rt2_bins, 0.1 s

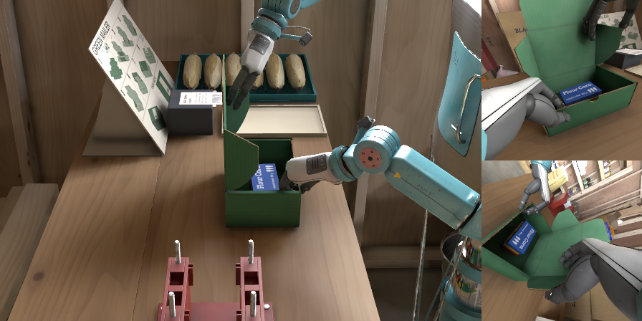R 560 -109 184, 40 -7 -92, 25 97 3, 59, tips 14 9 124, 21 84 126, 4 82 125. L 442 68 64, 9 -54 -83, -100 -5 -8, 0, tips 13 -41 124, 17 -53 125, 4 -53 125. Base. Camera 565 1239 772, -1 -88 -48, -100 1 0

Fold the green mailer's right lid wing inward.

0 126 134 127 130 134 114 86 129 126 129 128 129 128 129 131 129 128 128 128 128 128 128 255 128 128 128 128 128 128 128 128 128 128 128 128
